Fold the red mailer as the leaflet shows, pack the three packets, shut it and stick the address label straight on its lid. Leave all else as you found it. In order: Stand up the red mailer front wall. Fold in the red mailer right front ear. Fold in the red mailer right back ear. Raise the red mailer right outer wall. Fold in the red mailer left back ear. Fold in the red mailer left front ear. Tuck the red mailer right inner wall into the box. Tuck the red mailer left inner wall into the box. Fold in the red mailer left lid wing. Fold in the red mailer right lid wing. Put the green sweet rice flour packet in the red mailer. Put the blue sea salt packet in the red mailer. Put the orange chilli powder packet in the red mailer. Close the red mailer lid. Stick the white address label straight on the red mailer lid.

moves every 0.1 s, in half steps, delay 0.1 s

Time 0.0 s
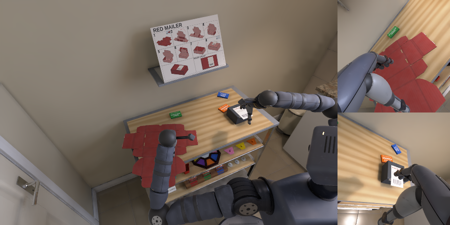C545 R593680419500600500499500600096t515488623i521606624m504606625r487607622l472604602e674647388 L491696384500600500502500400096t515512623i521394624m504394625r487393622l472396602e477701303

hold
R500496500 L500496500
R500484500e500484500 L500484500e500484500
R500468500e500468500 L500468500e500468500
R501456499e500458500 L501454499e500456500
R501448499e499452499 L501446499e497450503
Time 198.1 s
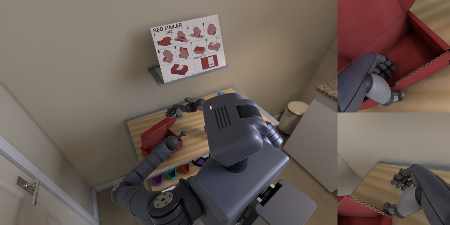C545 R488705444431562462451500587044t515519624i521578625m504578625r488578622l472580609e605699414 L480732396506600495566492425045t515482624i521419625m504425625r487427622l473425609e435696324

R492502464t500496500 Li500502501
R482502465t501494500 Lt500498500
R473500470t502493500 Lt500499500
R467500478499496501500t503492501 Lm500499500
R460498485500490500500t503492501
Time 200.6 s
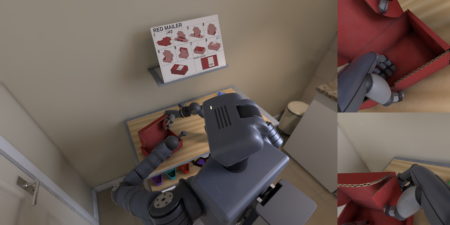C545 R476705431436561454441500581031t514514624i521558626m504562625r488559622l472562609e596702414 L480732396506600494566492425047t515483625i521419624m504424625r487427622l473425609e435696324

R497502500i500494500m500496500r500495500l500494500
Rm500496500r500499500l500495500
Ri500499499m500496500
Rm500496500
Rm500495500
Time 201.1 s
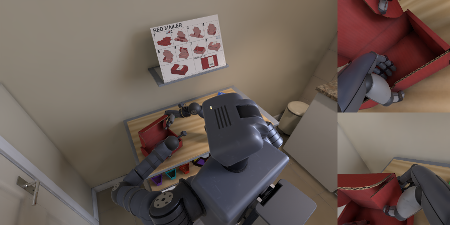C545 R476705431436561454441500581026t514513624i521553626m504556625r487555622l472553610e596702414 L480732396506600494566492425047t515483625i521419624m504424625r487427622l473425609e435696324

Rt501508500i500498500m500501500r500499499l500498500
Rt502524497i499491497m500498498r500497499 Lt500499500
Rt504537491i498483493m501493496r501495498
Rt505539486i498479489m501491495r501493497
Rt502523491i500483491m500495497r501493497
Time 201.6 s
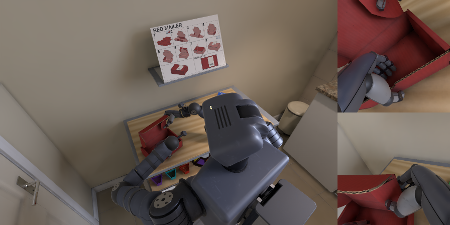C545 R476705430436561454441500581004t515531623i519549624m504552624r488553621l472551610e596702414 L480732396506600494566492425047t515483625i521419624m504424625r487427622l473425609e435696324

Rt502520493i501481491m500492498r501495498l500498500
Rt502523491i498479491r501494498
Rt503528488i497478489m501491496r501494497
Rt503530487i497478488m501491495
Rr500494497
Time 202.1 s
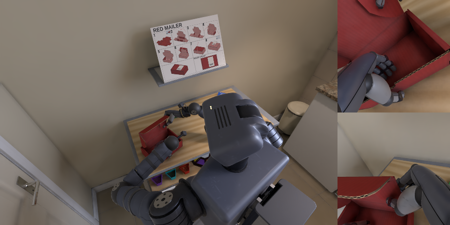C545 R476705430436561454441500581001t515531623i521546624m504549624r488551621l472549610e596702414 L480732396506600494566492425047t515483625i521419624m504424625r487427622l473425609e435696324

hold
Rt503530487i497480489r501495498
R500502503t501515495i499490495m500496498r501498499
R502502506t500499500i500501500m500501500r501500500
R507500507500502500500t500499500m500502500r500502500l500502500
R509500508500504500500t500498500i497503501m500503500r500503500l500504500
R511500509500506500500t500497500i499503501m500504500r500504500l499505500
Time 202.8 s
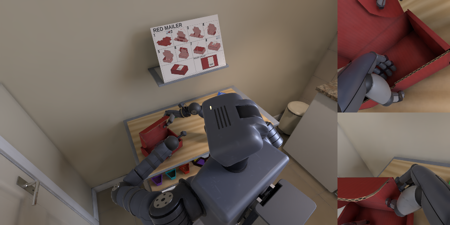C545 R477705431436561454441500581006t515529623i522548625m505550624r488552621l472549610e596702414 L480732396507600495566492425047t515483625i522419624m504424625r487427622l473425609e435696324

R512502511499508499500t500494500i500512500m500510500r500507500l500513500
R515502511499508499500t500486500i500528499m500523500r499521501l500519500
R516500512500508500500t500482500i499530497m500517500r500521500l500522500
R516500515500510500500t500483499i499517499m499514500r500514500l500515500
R516502518500510500500t501489499i500503500r500506500l501509499
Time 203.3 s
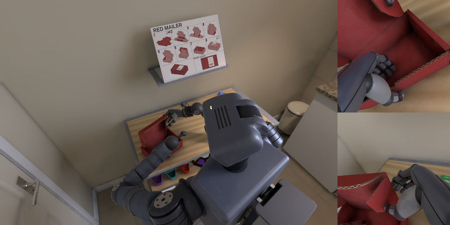C545 R481704433433561458447500585045t515513624i521575625m505571625r488572622l472571610e600702413 L480732396506600494566492425047t515483625i521419624m504424625r487427622l473425609e435696324

R515502516500506500500t500499500m500504501
R513502518t500505501i500498501m500501501
R517502519t500506501l500501500
R526502523t500505501
R533502535t500505500
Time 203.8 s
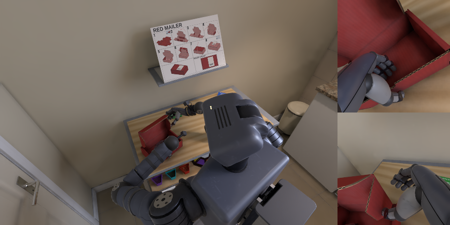C545 R485705438431561461451500587054t515508624i521578625m504577625r488578622l473580609e604701412 L480732396506600495566492425047t515483625i521419624m504424625r487427622l473425609e435696324

R538502549t500506500
R528502544t500506500
hold
R500502506t500502500
hold
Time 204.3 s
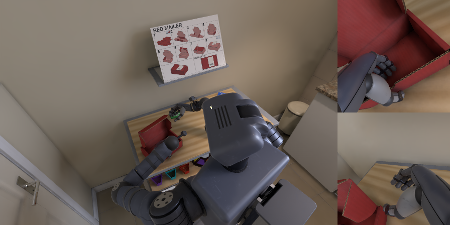C545 R493705446431561461451500587046t515516624i521578625m504577625r488578622l472580609e610697413 L480732396506600494566492425047t515483625i521419624m504424625r487427622l473425609e435696324

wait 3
R497502500
hold
hold
R498506507502502496500t500499500m500501500r500501500 L500518494
R498518534509508476500t500491500i500509500m500509500r500509500l500509500 L500498494
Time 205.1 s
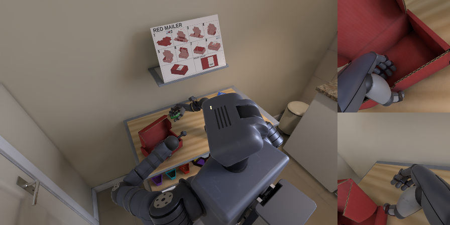C545 R493704446431561461451500587046t515517624i521578625m504577625r488578622l472580609e610697413 L480732396506600494566492425047t515483625i521419624m504424625r487427622l473425609e435696324

R498532564517512456500t500487500i500513500m500513500r500513500l500512499 L500470494
R498538579523516445500 L500434497i499502500m500499500r500495500l500495500
R499540578523516442500 L500408497t500501499i500503500e485450535
R501538577523516442500 L500408482500502500500t500501499e464424529
R499540578525516443500 L495420461500504500500t500501500e448410511
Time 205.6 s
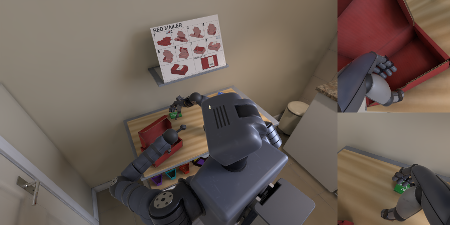C545 R494715464461590480462504593071t515504624i521590625m504590625r488591622l472592608e598692421 L480717395508599492566489425045t515483624i521421625m504423625r487423622l473421609e434691329

R497544578526518442500 L481448434501508501500e436412473
R497540572523516445500 L464470417503510503500e427414439
R497524542515510465500 L437482422503512503500e428426406
R499508514 L414484440501512501500e438448381
R501502501503500497500 L402484453503512500500e452462364
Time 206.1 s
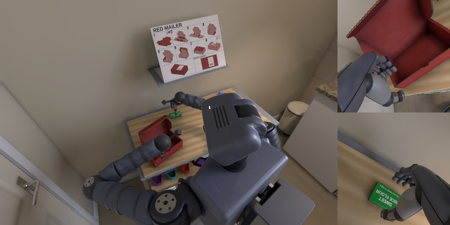C545 R495724481500600499475501597072t515504624i521590625m504590625r488591622l472592608e577686426 L469706378505600494559492420046t515483624i521422625m504423625r487422622l473420609e417669319

L396484461504512502500e466476356
L392482462505512503500
L389484462503510503500
L389484462503510503500
L392482462505512503500
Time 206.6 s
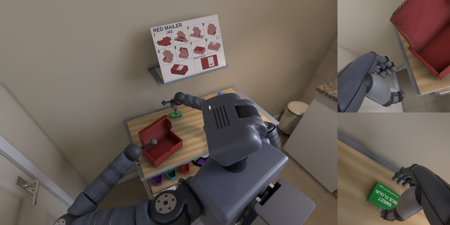C545 R495724481500600500475500597072t515504624i521590625m504590625r488591622l472592608e576686426 L441702367502600496551496414046t515483624i521422625m504423625r487422622l473420609e409661282

L393482461505512503500
L399484464505510503500
L435490478
L476496491501502501500
hold
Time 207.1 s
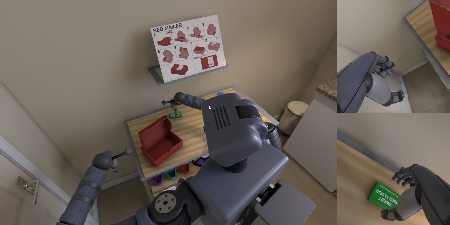C545 R495724481500600500475500597072t515504624i521590625m504590625r488591622l472592608e576686426 L418698359500600500544500410046t515483624i521422625m504423625r487422622l473420609e414654258

hold
hold
hold
R500498497
L503500497
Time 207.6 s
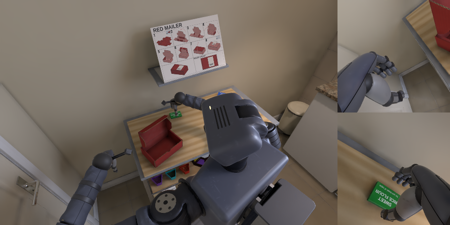C545 R495724481500600500475500597072t515504624i521590625m504590625r488591622l472592608e576686426 L418698359500600500544500410046t515483624i521422625m504423625r487422622l473420609e414653258

R501498499 L503500497
hold
hold
R500500500
R500502500
R501514499500504500500
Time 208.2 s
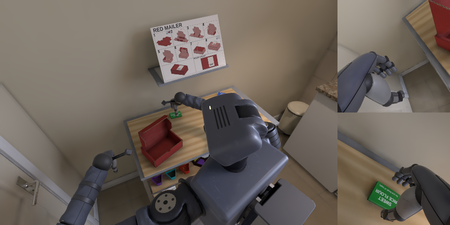C545 R495723481500600500475500597072t515504624i521590625m504590625r488591622l472592608e576686426 L418698359500600500544500410046t515483624i521422625m504423625r487422622l473420609e414653257

R501526499
R501542499500504500500
R501546501
R500530500
hold
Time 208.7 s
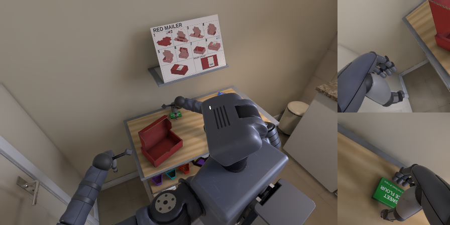C545 R496732480500600500478500597072t515504624i521590625m504590625r488591622l472592608e576689424 L418698359500600500544500410046t515483624i521422625m504423625r487422622l473420609e414653257

hold
Rt500501500m500499500l500499501
R500500500t500505500i500496500m500495500r500496500l500492501
Rt500505500l500492501
Rt500505500i500496500m500495500r500495500
Rt500504500i500495500m500495500r500495500l500496500
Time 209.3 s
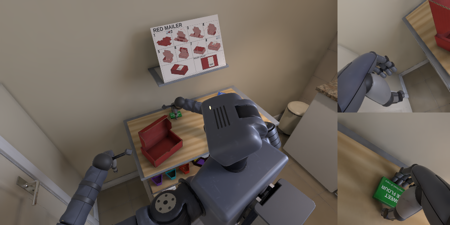C545 R495733480500600500478500597064t515507624i521587625m504586626r488588622l473585609e576689424 L418698359500600500544500410046t515483624i521422625m504423625r487422622l473420609e414653257

Rt500504500m500495500r500495500l500495500
Rt500504500i500495500m500495500r500495500l500495500
Rt500504500i500495500m500495500r500495500l500496500
Rt500499500i500495500m500499500r500495500l500495500
Ri500495500r500495500l500495500
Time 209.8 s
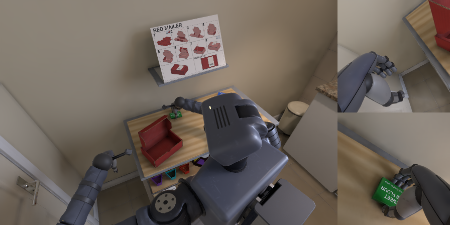C545 R495733480500600500478500597053t515512624i521580625m504580626r488580622l472578609e576689424 L418698359500600500544500410046t515483624i521422625m504423625r487422622l473420609e414653257

Rt500503500i500499500m500499500r500499500l500499500
Rt500511499i500498499m500497499r500499500
Rt501517498i500496499m500496499
Rt500516498i500494499m500496499
Rt500516498i500492499m500494499r500498499l500499500
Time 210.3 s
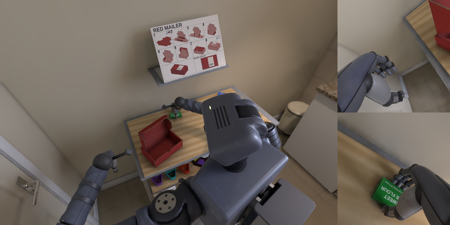C545 R495733480500600500477500597051t516513624i521579625m504579625r488578622l472575609e576689424 L418698359500600500544500410046t515483624i521422625m504423625r487422622l473420609e414653257

Ri500491499r500497499
hold
Rr500498500
R503482497e508488506
R506456492
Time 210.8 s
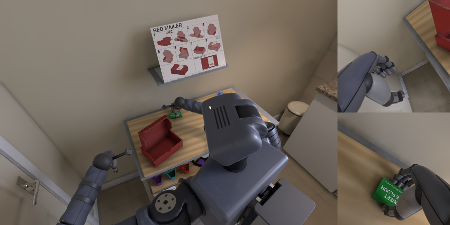C545 R495733480500600500477500597049t516514624i521578625m504578625r487578622l472575609e576689424 L418698359500600500544500410046t515483624i521422625m504423625r487422622l473420609e414653257

R521444473500496500500
R540448446500492500500
R554454428500488500500
R560456417500488500500
R555462411499488499500e572490497
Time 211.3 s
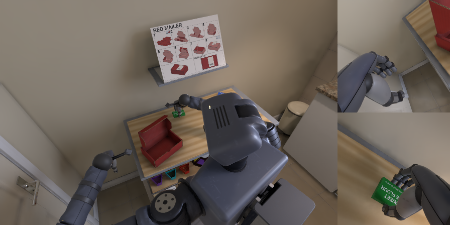C545 R501721473500600501474499596049t516514624i521578625m504578625r487578622l472575609e587687426 L418698359500600500544500410046t515483624i521422625m504423625r487422622l473420609e414653257

R543468406497488500500t499515498
R527472398497488500500
R517476392499488499500
R508480389499488499500
R507482387499488499500
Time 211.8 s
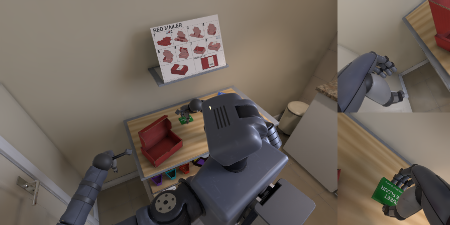C545 R512712445499600501462499593049t515514624i521578625m504578625r487578622l472575609e600686424 L418698359500600500544500410046t515483624i521422625m504423625r487422622l473420609e414653257

R507482387499488499500
R505482388499488499500e473510500
R505482391492488491500e451500508
R501482392481488479500e426468528
R484486407483488481500e417440539
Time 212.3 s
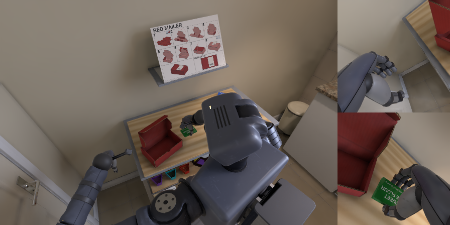C545 R514707416502600499453501588049t515514624i521578625m504578625r487578622l472575609e594689424 L419698359500600500544500410046t515483624i521422625m504423625r487422622l473420609e414653257

R460492428496488493500e417438533
R435500448505488506500e419450521
R411506466510488518500e423448512
R397512477509488519500e425462502
R390514485504488510500e420480491
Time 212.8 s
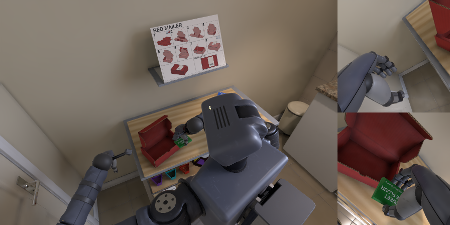C545 R502706398504600498443504582049t515514624i521578625m504578625r487578622l472575609e573674431 L418698359500600500544500410046t515483624i521422625m504423625r487422622l473420609e414653257

R397518498500488503500
R408526520500488500500
R431542534500490503500
R461560532500494503500
R482572522
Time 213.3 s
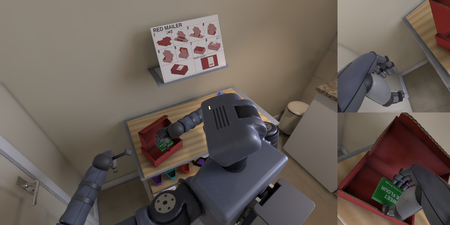C545 R477712400501600500435500576049t515514624i521578625m504578625r487578622l472575609e559673428 L418698359500600500544500410046t515483624i521422625m504423625r487422622l473420609e414653257

R491576514
R495568507
R498552504
R499534501
hold
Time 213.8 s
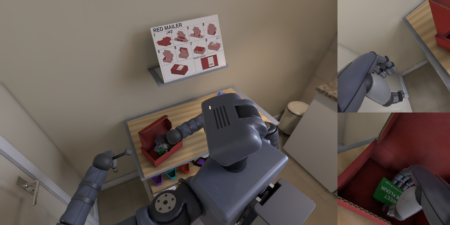C545 R474730403500600500434500575049t515514624i521578625m504578625r487578622l472575609e561682425 L418698359500600500544500410046t515483624i521422625m504423625r487422622l473420609e414653257

R500502500
Rt498515498r501497499
hold
hold
hold
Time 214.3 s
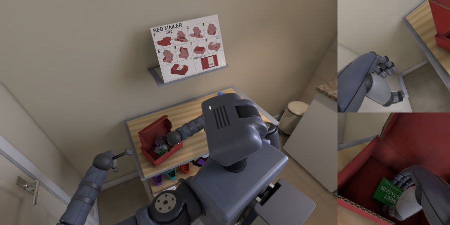C545 R473732403500600500434500575049t515513624i521578625m504578625r488578621l472575609e561683425 L418698359500600500544500410046t515483624i521422625m504423625r487422622l473420609e414653257

R501500501t500515498i500493499r500498500
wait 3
Rt500508500i500496500m500497500r500499500
Rt500499500i500499500m500499500r500499500
Rt500499500i500502500m500501500r500502500l500502500
Rt500498500i500503500m500503500r500503500l500503500
Rt500497500i500504500m500504500r500505500l500505500
Rt500493500i500507500m500508500r500508500l500511500
